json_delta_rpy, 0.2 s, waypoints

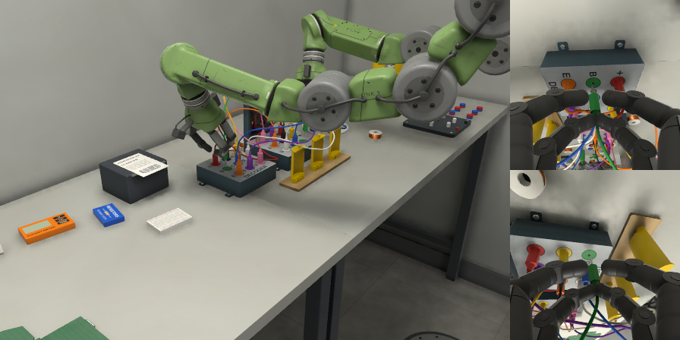R 577 -54 105, -21 39 -90, -96 -27 11, 12, tips 18 -14 131, 18 14 130, -18 6 145, -18 -6 143. L 611 269 105, 4 -45 -89, 100 -3 6, 12, tips 18 14 131, 18 -14 130, -18 -5 143, -18 8 145. Base. Camera -140 1025 560, 58 -69 -43, -76 -65 0

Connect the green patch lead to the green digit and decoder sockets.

{"right": {"position": {"x": -0.2, "y": 0.2, "z": -0.4}, "thumb": {"thumb_x": 0.0, "thumb_y": 0.0, "thumb_z": -0.9}, "index": {"index_x": 0.0, "index_y": 0.2, "index_z": 0.1}, "middle": {"middle_x": 0.0, "middle_y": -14.0, "middle_z": -7.3}, "ring": {"ring_x": 0.0, "ring_y": 7.2, "ring_z": -3.1}}, "left": {"position": {"x": -0.1, "y": -0.7, "z": -3.1}, "rotation": {"roll": -0.4, "pitch": -0.3, "yaw": 0.0}, "thumb": {"thumb_x": 0.0, "thumb_y": 0.5, "thumb_z": -0.7}, "index": {"index_x": 0.0, "index_y": -0.2, "index_z": 0.1}, "middle": {"middle_x": 0.0, "middle_y": 6.5, "middle_z": -2.7}, "ring": {"ring_x": 0.0, "ring_y": -12.4, "ring_z": -6.3}}}
